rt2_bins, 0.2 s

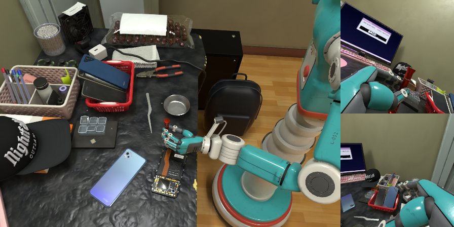R 422 -95 344, -5 79 -61, 99 10 5, 63, tips 10 -8 81, 14 69 82, 3 70 83, -8 70 80, -19 69 68. L 391 239 94, 90 -44 -2, -43 -87 -26, 6, tips 13 -26 81, 13 -42 84, 2 -40 83, -8 -38 80, -14 -26 40. Camera 300 585 632, 15 -59 -80, -96 -27 2

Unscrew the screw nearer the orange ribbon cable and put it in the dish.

0 128 128 128 128 128 128 0 128 128 128 128 128 128 128 128 128 128 128 128 128 128 128 128 127 128 128 127 155 255 128 128 128 128 128 128 128 128 128 128 128 128 128 128 128
